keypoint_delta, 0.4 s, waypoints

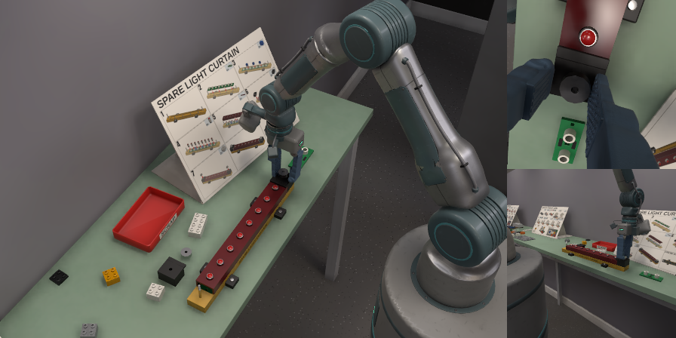R 62 1210 1186, 1 100 0, -86 1 51, 36. Base. Camera 1276, 0 71 70, 100 0 0

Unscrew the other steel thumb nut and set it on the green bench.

R512500507456501473540501527 B500500500
